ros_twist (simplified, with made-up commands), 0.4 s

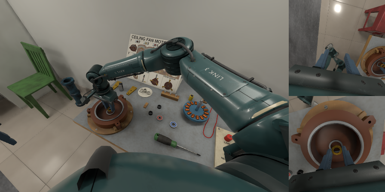R 501 35 51, 0 -1 -100, 71 71 0, 30. L 331 328 182, 1 0 -100, 70 -71 1, 46. Base. Head -18 46. Camera 106 -25 504, 66 -22 -72, -32 -95 0

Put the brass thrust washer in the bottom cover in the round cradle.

right_twist: {linear: {x: -0.003, y: 0.001, z: -0.028}, angular: {x: 0.00, y: 0.00, z: 0.00}}
right_gripper: {position: 0.025}
left_twist: {linear: {x: 0.000, y: 0.000, z: 0.000}, angular: {x: 0.00, y: 0.00, z: 0.00}}
left_gripper: {position: 0.046}
cmd_vel: {linear: {x: 0.000, y: 0.000}, angular: {z: 0.000}}
head: {pan: 0.00, tilt: 0.00}
